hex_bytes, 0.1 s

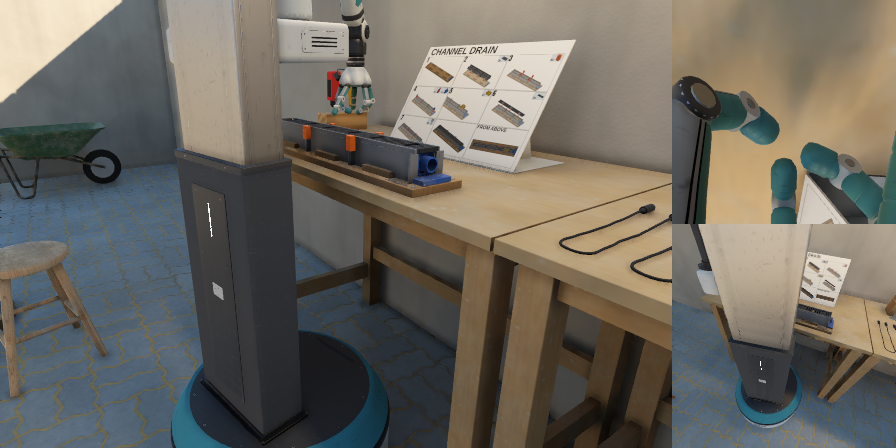R 62 156 1518, -1 100 0, 96 0 -29, 22, tips 0 -19 132, 111 -36 131, 12 16 133, -11 15 133, -113 -37 129. Base. Camera 1100, 0 34 94, 100 1 0

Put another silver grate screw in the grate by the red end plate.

8D98ED825800800800DAF800800800800800800800800800800800800800800800800800800
